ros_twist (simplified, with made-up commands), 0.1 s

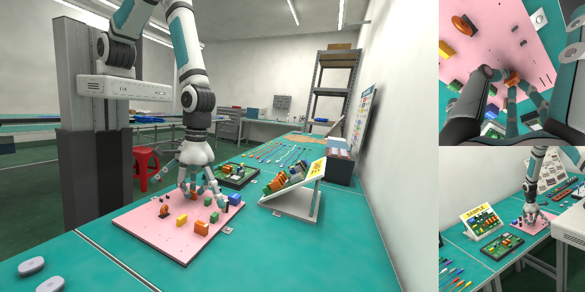R 547 -102 24, 0 0 -100, 0 100 0, 24, tips 0 -20 146, 113 -37 129, 12 16 147, -11 16 147, -113 -37 129. Base. Camera 850 -522 275, -47 86 -22, 86 50 9

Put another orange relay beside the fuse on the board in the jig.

twist: {linear: {x: 0.000, y: 0.000, z: 0.000}, angular: {x: 0.00, y: 0.00, z: 0.00}}
gripper: {position: 0.020}
thumb: {thumb_x: 0.000, thumb_y: 0.031, thumb_z: 0.000}
index: {index_x: 0.000, index_y: 0.000, index_z: 0.000}
middle: {middle_x: -0.031, middle_y: -0.030, middle_z: 0.000}
ring: {ring_x: 0.020, ring_y: -0.023, ring_z: 0.001}
little: {little_x: 0.000, little_y: 0.000, little_z: 0.000}
cmd_vel: {linear: {x: 0.000, y: 0.000}, angular: {z: 0.00}}
